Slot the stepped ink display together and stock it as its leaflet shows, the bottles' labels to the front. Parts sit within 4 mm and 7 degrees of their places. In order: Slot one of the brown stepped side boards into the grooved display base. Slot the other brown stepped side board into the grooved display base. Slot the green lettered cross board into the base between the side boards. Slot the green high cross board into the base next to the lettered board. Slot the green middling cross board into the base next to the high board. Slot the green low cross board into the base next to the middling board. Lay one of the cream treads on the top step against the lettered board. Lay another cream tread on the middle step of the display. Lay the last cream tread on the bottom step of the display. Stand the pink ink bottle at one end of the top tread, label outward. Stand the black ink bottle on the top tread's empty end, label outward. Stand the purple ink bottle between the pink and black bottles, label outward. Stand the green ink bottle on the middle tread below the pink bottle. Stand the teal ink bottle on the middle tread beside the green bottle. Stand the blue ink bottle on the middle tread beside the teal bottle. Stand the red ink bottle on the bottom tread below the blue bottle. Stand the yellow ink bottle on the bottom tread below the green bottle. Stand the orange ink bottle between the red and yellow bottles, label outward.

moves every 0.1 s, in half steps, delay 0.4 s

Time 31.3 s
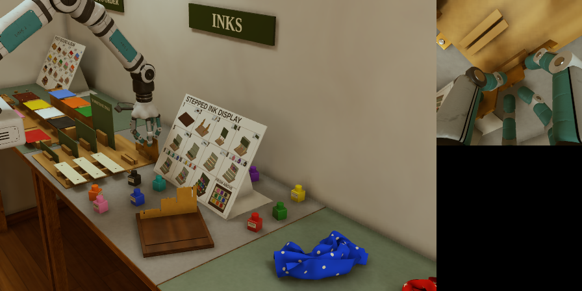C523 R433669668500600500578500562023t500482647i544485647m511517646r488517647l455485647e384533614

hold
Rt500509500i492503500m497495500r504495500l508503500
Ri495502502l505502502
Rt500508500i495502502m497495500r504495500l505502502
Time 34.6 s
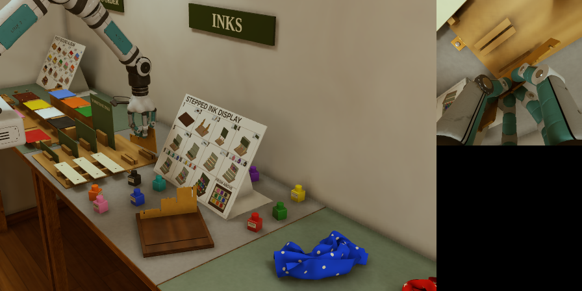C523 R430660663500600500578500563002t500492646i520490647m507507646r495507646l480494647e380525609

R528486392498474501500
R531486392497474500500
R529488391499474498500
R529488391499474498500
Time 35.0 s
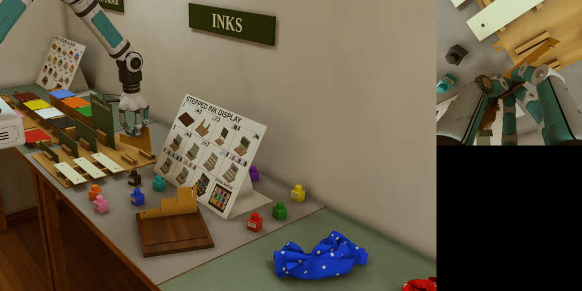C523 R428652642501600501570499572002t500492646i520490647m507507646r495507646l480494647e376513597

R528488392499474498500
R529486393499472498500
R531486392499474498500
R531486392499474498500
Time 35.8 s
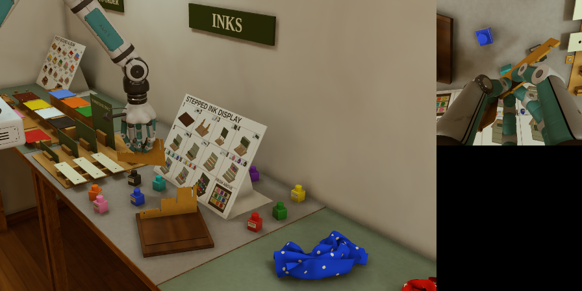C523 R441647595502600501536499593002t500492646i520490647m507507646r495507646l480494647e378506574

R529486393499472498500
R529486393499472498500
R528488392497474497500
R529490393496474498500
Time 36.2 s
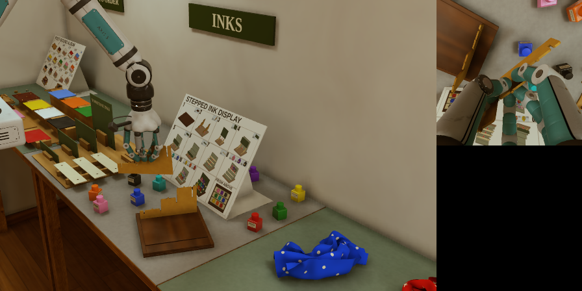C523 R448644572502600501517499598002t500492646i520490647m507507646r495507646l480494647e379505564

R534500400497476500500
R542518406499478498500
R549544424499482498500
R554566446499488498500
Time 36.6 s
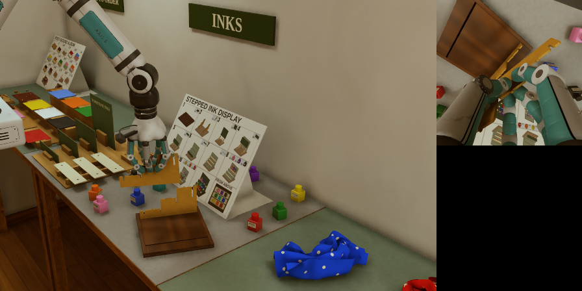C523 R455642549503600501497499600002t500492646i520490647m507507646r495507646l480494647e382507555

R554578469
R548578486499498498500
R533560496
R520536499
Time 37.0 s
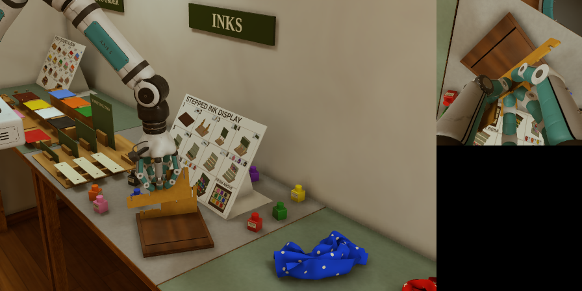C523 R464646529503600501481500598002t500492646i520490647m507507646r495507646l480494647e390514546

R507514499
R500504500
hold
hold
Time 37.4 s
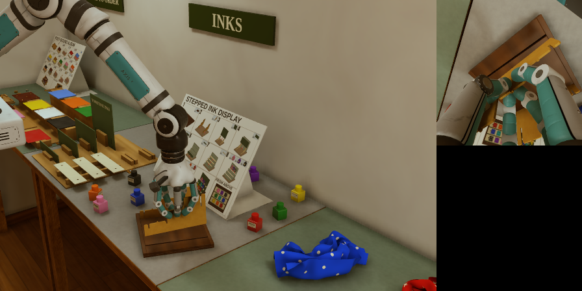C523 R475662524503600501478500597002t500492646i520490647m507507646r495507646l480494647e402528542

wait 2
R497496503
R495496504
R495496504
hold
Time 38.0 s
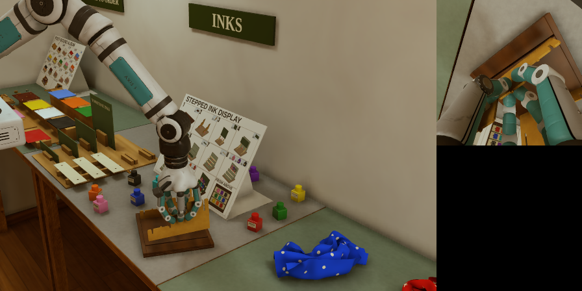C523 R476665524503600500478500598002t500492646i520490647m507507646r495507646l480494647e404530541

hold
R497502500499504498500
R497508500497506497500
R496510501497506497500
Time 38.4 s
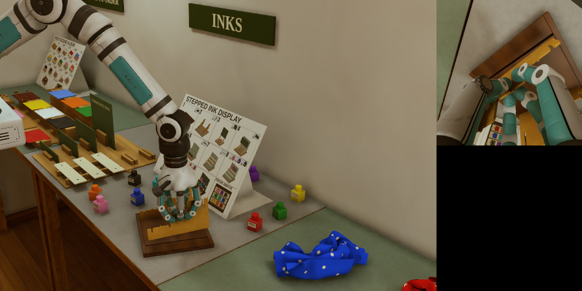C523 R476664525503600500478500598002t500492646i520490647m507507646r495507646l480494647e403530542

R497508503499506496500
R498508501500504497500
R500508500
R500506500
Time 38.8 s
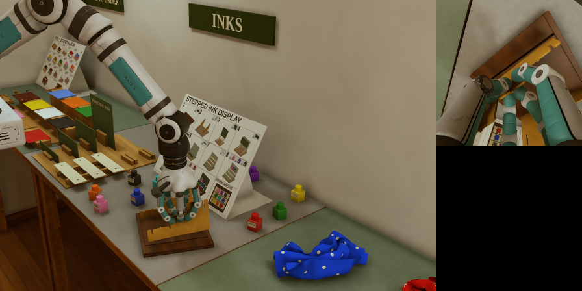C523 R476666524505600499481502598002t500492646i520490647m507507646r495507646l480494647e404530542

R497504500
hold
R493500498
R493500498
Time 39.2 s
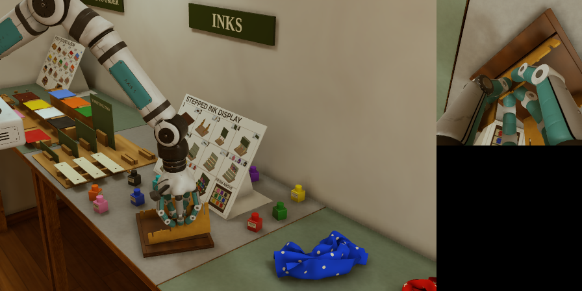C523 R476668525506600499483502599002t500492646i520490647m507507646r495507646l480494647e404531542

R493498498
R495498497
R495500497
R493500498
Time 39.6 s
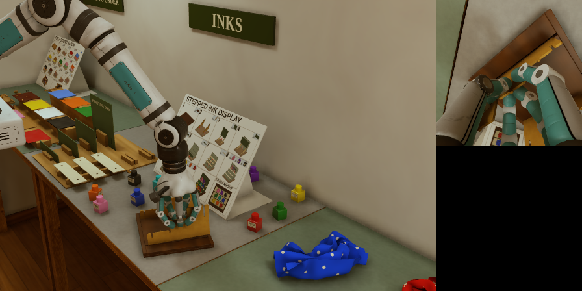C523 R476669524506600499483502599002t500492646i520490647m507507646r495507646l480494647e405532541

R493500498
hold
R494500499498500501500
R493502501
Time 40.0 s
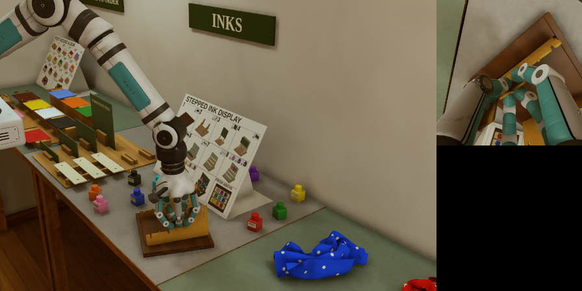C523 R475669524506600499483502599002t500492646i520490647m507507646r495507646l480494647e404531541

R494502502500500503500
R496502501500500503500
R498504501498500504500
R500504500498500504500
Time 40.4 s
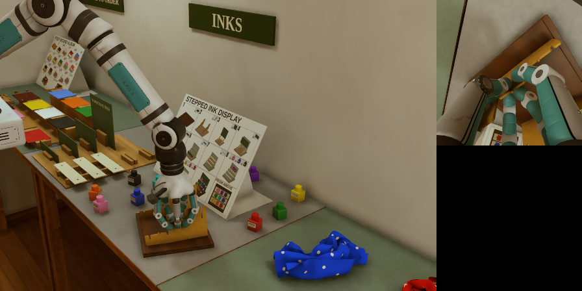C523 R474670523505600498483503599002t500492646i520490647m507507646r495507646l480494647e404531541

R500504500498500504500
R501504502499500506500
R501504502499500506500
hold
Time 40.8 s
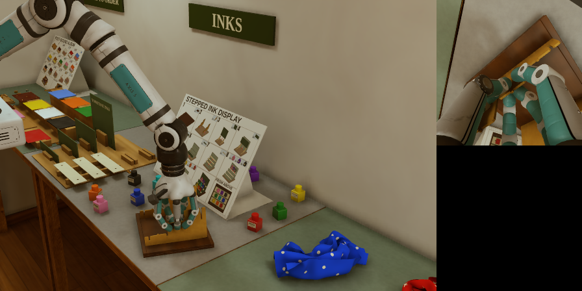C523 R474671524503600498483503599002t500492646i520490647m507507646r495507646l480494647e405533541

R498500501
hold
hold
Rt500497501i506498500m500503501r496505501l494498500
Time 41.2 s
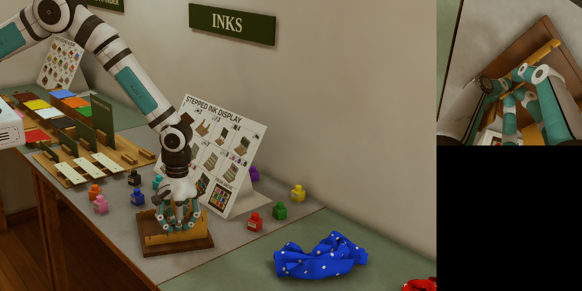C523 R475672524499600497483503599002t500492646i520490647m507507646r495507646l480494647e407535541

Rt500495501i506498499
Rt500495501l494498499
Rt500499500i506499499r498502499l494499499
R497498500t500502500i508499500r500500499l494498499
Ri509499500r501499500l492497500
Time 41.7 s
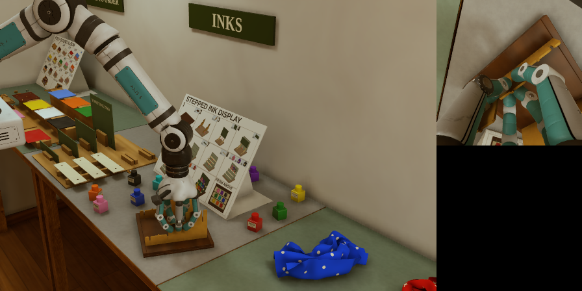C523 R475672524499600497483503599003t500491646i521490647m508507646r495508646l480494646e407535542

Rt500502500i510499501r501498501l491497501
Ri510499501l491496502
Ri510498500l490496501
Ri507498500l491497500
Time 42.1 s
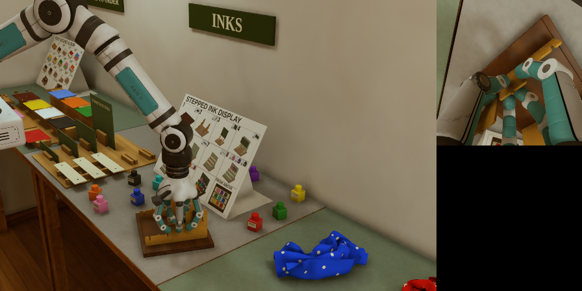C523 R475672524499600497483503599010t500488647i529488646m507509647r492512646l473492645e407536542

hold
hold
Rt500492499i501500500m503505500r497505500
hold
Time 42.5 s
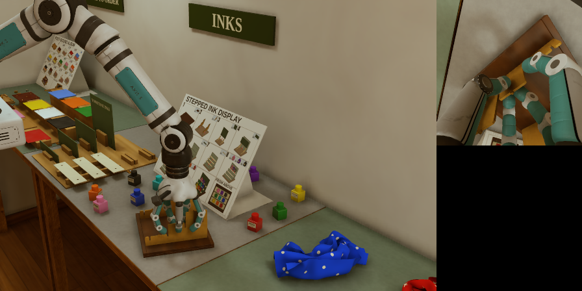C523 R475672524499600497483503599007t500490647i540487647m507509647r492510647l462488647e407536541

Rt500494500m503505500r497505500
Rm503504499r497504500
hold
Rm501502500
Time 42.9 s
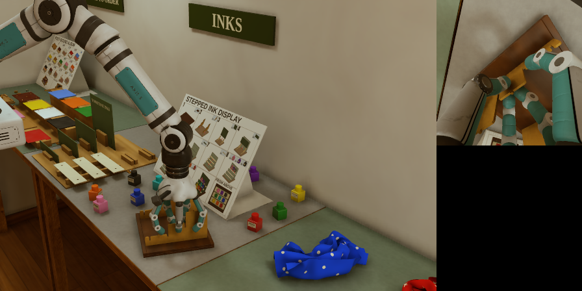C523 R475672524499600497483503599008t500490647i544485647m508510647r492510647l456486646e407535541

hold
hold
hold
hold
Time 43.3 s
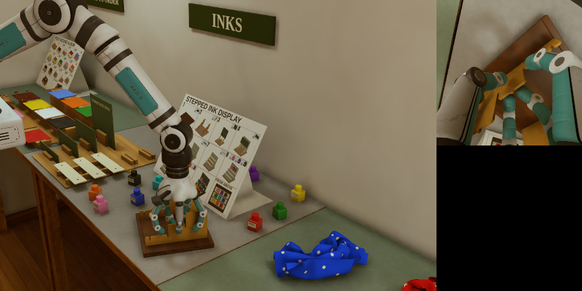C523 R475672524499600497483503599022t500482647i544485647m511515646r488516646l456486646e407535541

R497482500
R497466500
R498454501
R498448501
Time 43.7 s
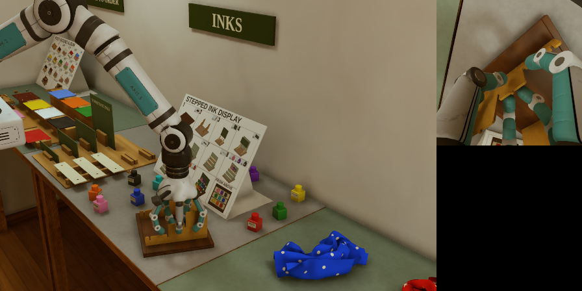C523 R475672524499600497483503599023t500482647i544485647m512517647r488517647l456486646e407535541

R497444503
R495448504
R490462516500504500500
R481476531500506500500
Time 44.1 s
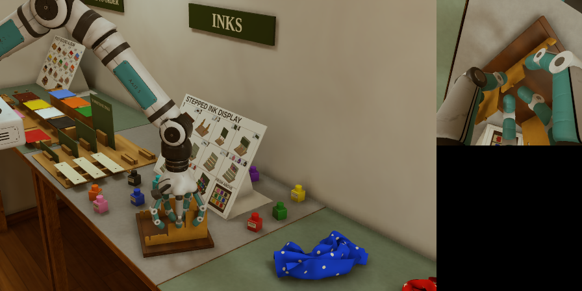C523 R475666524499600497483503599023t500482647i544485647m512517647r488517647l456486646e405532542

R471484552500508500500
R463484569500512500500
R456484585500516500500
R449482596502516499500
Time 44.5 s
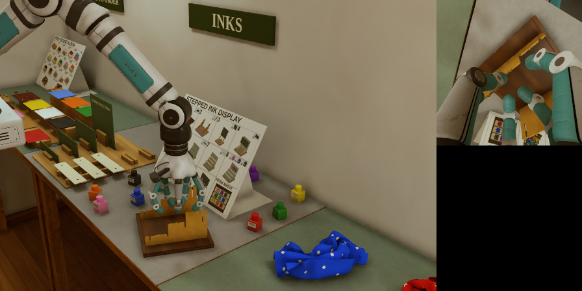C523 R474656525499600497484503599023t500482647i544485647m512517647r488517647l456486646e401526544

R448480597502516499500
R448480597500516500500
R449482596500518500500
R449482596503518500500
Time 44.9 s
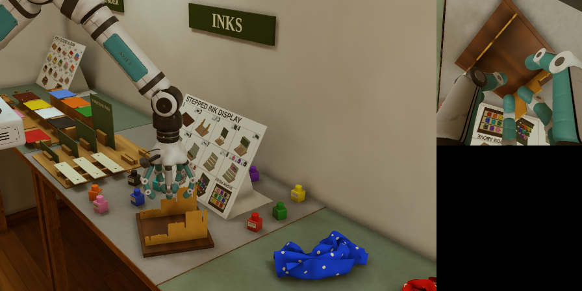C523 R467653539499600497493503600023t500482647i544485647m512517647r488517647l456486646e396519551

R450482597503516500500
R450482597502516499500
R449482596502516499500
R449482596501516502500
